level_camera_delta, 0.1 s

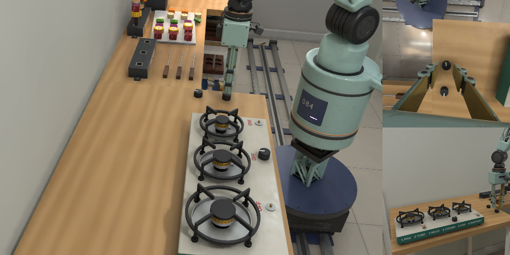R 176 681 1209, 0 100 0, -14 0 -99, 42. Base. Camera 743, 4 59 81, 100 -7 0

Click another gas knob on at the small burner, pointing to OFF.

R500506500 B500500500
